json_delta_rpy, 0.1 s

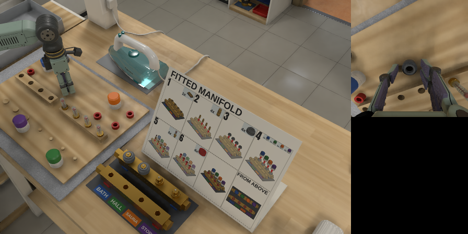R 722 114 30, 0 0 -100, -40 -92 0, 53. Base. Camera 260 -825 981, 48 43 -76, 65 -76 -1

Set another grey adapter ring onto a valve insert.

{"arm": {"grip": 0.11}}
